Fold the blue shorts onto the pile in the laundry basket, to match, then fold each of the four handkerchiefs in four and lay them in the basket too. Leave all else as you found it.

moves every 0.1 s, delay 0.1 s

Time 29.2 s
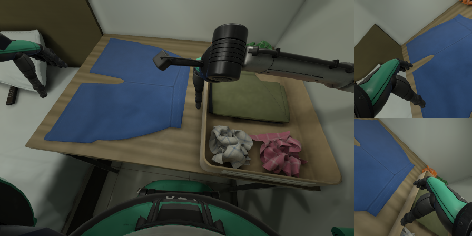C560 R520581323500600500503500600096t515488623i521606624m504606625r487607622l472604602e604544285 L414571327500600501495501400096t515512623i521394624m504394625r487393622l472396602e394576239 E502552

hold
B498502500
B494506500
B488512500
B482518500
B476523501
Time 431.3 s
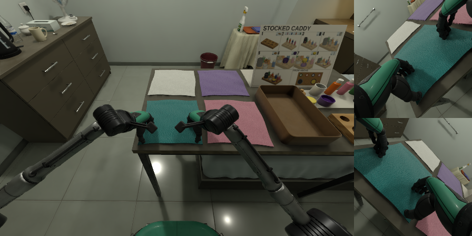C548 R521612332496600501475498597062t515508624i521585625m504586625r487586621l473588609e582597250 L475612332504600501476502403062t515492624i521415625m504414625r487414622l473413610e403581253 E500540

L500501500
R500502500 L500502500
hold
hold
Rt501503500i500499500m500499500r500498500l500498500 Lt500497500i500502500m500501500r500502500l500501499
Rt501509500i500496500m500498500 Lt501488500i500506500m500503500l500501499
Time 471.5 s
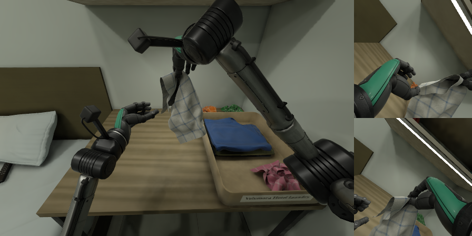C532 R504524354491582556487443581000t516539626i522550625m508550626r487547622l472549609e575556293 L484552349576500565565500424035t515478624i521428625m504428625r488428622l472426609e445609237 E500524

L509499501500493500500e508499503
L510499508e497498513
L510499512e491496517
L510500512e489496518
L511499511e489495517
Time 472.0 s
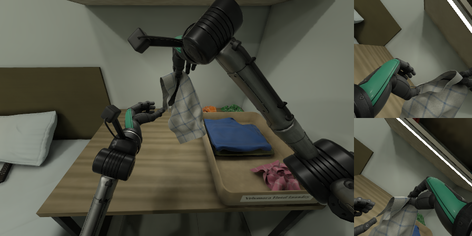C532 R504524354491582556487443581000t516539626i522550625m508550626r487547622l472549609e575556294 L488552351568500573573500432035t515478624i521428625m504428625r488428622l472426609e448609240 E500524

L510500510e491495516
L506499506e494496510
L502500502e497499504
Le499500501
hold
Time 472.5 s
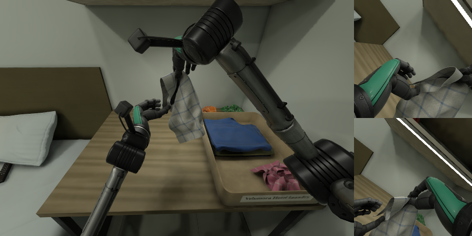C532 R504524354491582556487443581000t516539626i522550625m508550626r487547622l472549609e575556293 L492552355569500573573500431035t515478624i521428625m504428625r488428622l472426609e444607246 E500524

hold
hold
hold
hold
hold
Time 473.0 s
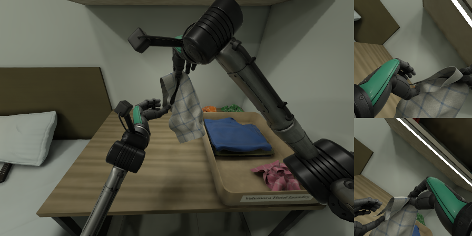C532 R504524354491582556487443581000t516539626i522550625m508550626r487547622l472549609e575556293 L492552355569500573573500431035t515478624i521428625m504428625r488428622l472426609e444607246 E500524

Li500501500m500501500r500502500l500502500e496499502
L501499499t500496500i500504500m500505500r500505500l500505500e493498503
L502499500l500505500e492498504
Lt500494500i500506500m500505500r500505500l500505500e492498504
L502500500t500491500m500505500r500505500l500505500e492498504
